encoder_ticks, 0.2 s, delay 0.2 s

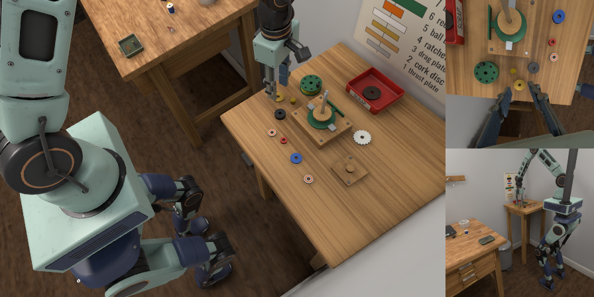R joints -16 40 -13 104 13 38 65, 518 55 871, -1 -1 -100, -93 -37 1, 44. Torso joints 380. Base. Camera 246 -355 1479, 8 48 -87, 85 -49 -19
1862,2506,1904,3226,2194,2480,2785,44,380,0,0,2048

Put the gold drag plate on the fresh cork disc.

1864,2510,1906,3227,2196,2474,2783,44,380,0,0,2048
